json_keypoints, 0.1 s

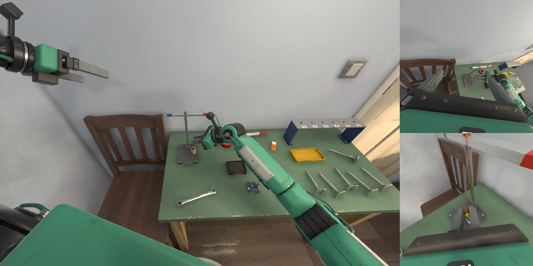R 608 209 119, 12 81 -58, 99 -14 1, 15. L 444 455 463, 76 -23 -61, -6 -96 28, 110. Camera 132 29 660, 68 22 -70, 31 -95 0
{"right": {"points": [593.6, 112.2, 188.0, 590.8, 211.5, 118.4, 625.0, 206.7, 118.8]}, "left": {"points": [353.1, 482.0, 536.3, 440.3, 392.6, 481.1, 447.8, 517.1, 444.5]}}

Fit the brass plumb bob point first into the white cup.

{"right": {"points": [593.1, 118.4, 170.9, 598.3, 216.6, 101.3, 618.1, 213.7, 101.6]}, "left": {"points": [353.0, 482.0, 536.2, 440.3, 392.7, 481.1, 447.8, 517.2, 444.5]}}
